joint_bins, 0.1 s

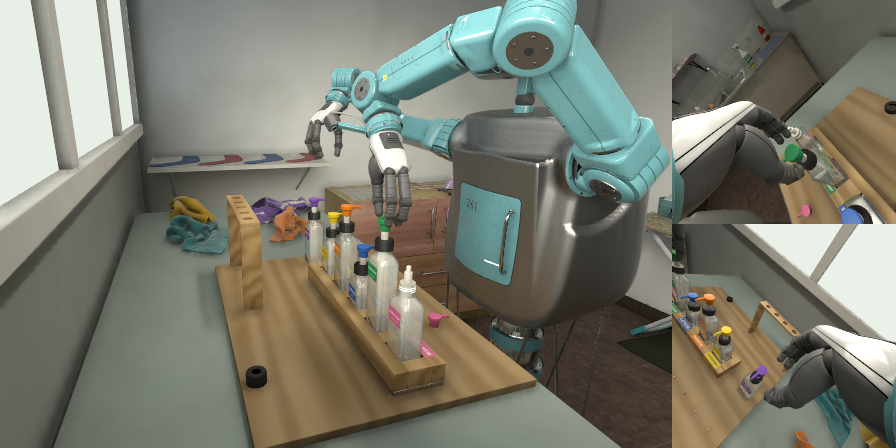R joints 126 90 -86 120 107 -79 20, 391 -342 312, -6 19 -98, 95 32 0, 44, tips 15 17 124, 24 77 125, 6 76 126. L joints 140 7 -120 95 119 -103 158, 436 115 263, 0 0 -100, -3 -100 0, 45, tips 15 -16 124, 24 -77 125, 7 -77 125. Torso joints 299. Base. Camera 749 745 447, -32 -90 -28, -94 33 2

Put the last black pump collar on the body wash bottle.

128 128 128 128 128 128 128 117 128 128 128 128 128 128 128 128 128 124 127 123 124 119 134 116 120 128 128 128 128 128 128 128 128 128 128 128 128 128
